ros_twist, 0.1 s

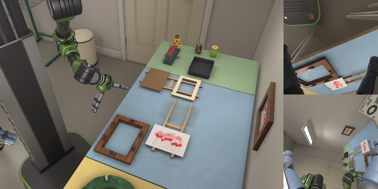R 422 -192 1281, 57 82 5, 29 -14 -95, 126, tips 0 -102 127, 12 102 129, -12 102 129. L 233 279 817, 16 11 -98, 14 98 13, 126, tips 0 103 127, 12 -102 129, -12 -102 129. Base. Camera 957 -265 1722, -49 52 -69, 73 68 0

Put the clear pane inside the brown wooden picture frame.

right_twist: {linear: {x: 0.043, y: 0.027, z: -0.069}, angular: {x: 0.25, y: 0.24, z: -0.09}}
right_gripper: {position: 0.126}
right_thumb: {thumb_x: 0.000, thumb_y: 0.050, thumb_z: 0.040}
right_index: {index_x: 0.000, index_y: -0.055, index_z: 0.034}
right_middle: {middle_x: 0.000, middle_y: -0.055, middle_z: 0.034}
left_twist: {linear: {x: 0.091, y: 0.033, z: 0.060}, angular: {x: 0.00, y: 0.12, z: 0.26}}
left_gripper: {position: 0.126}
left_thumb: {thumb_x: 0.000, thumb_y: -0.050, thumb_z: 0.040}
left_index: {index_x: 0.000, index_y: 0.050, index_z: 0.040}
left_middle: {middle_x: 0.000, middle_y: 0.050, middle_z: 0.040}
cmd_vel: {linear: {x: 0.000, y: 0.000}, angular: {z: 0.00}}
